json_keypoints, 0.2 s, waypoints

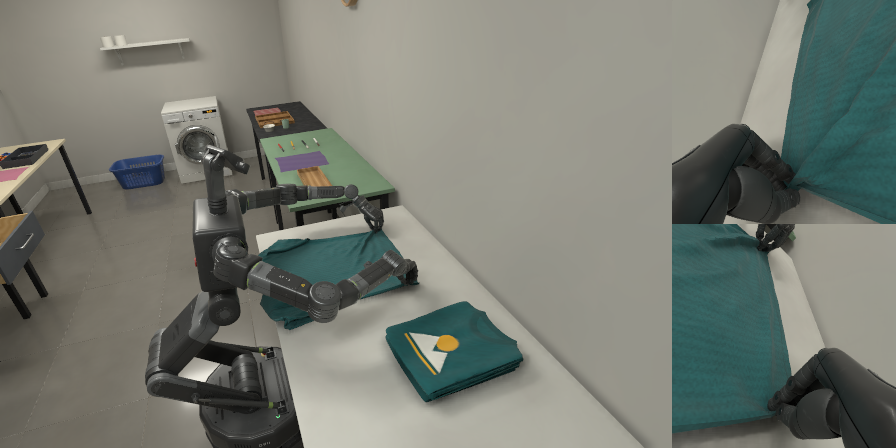R 659 -213 831, 23 0 -97, 56 82 14, 0, tips 13 48 122, 24 48 125, 4 46 125, -13 47 122, -28 50 110. L 709 210 822, 22 5 -98, -53 84 -8, 1, tips 15 -34 125, 22 -51 126, 3 -50 127, -13 -47 122, -28 -49 110. Base. Camera 108 -1335 1817, 22 84 -50, 95 -29 -7
{"right": {"points": [631.2, -213.1, 947.2, 653.5, -221.0, 829.1, 664.7, -204.7, 831.9], "thumb": [13.4, 47.8, 122.4], "index": [23.7, 47.9, 124.9], "middle": [3.7, 46.2, 124.8], "ring": [-12.7, 46.6, 122.0], "little": [-28.0, 49.5, 109.5]}, "left": {"points": [683.3, 204.2, 938.6, 703.7, 218.6, 820.7, 714.8, 200.8, 822.4], "thumb": [15.1, -34.5, 125.4], "index": [21.6, -51.2, 126.0], "middle": [2.9, -49.8, 127.5], "ring": [-12.6, -46.7, 121.6], "little": [-28.0, -49.3, 109.5]}, "base": [0.0, 0.0, 0.000]}

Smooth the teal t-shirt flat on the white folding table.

{"right": {"points": [640.9, -206.7, 947.5, 665.3, -215.1, 829.9, 676.4, -198.7, 832.7], "thumb": [16.5, 60.6, 116.6], "index": [20.1, 37.6, 120.4], "middle": [4.5, 41.8, 122.6], "ring": [-12.7, 46.5, 122.0], "little": [-27.9, 49.5, 109.5]}, "left": {"points": [684.6, 211.6, 945.4, 709.6, 223.8, 828.2, 720.7, 207.3, 830.6], "thumb": [16.1, -48.5, 121.4], "index": [20.6, -42.2, 123.0], "middle": [3.9, -43.8, 124.5], "ring": [-12.6, -47.4, 121.6], "little": [-28.0, -49.2, 109.5]}, "base": [-0.1, 0.0, 0.000]}
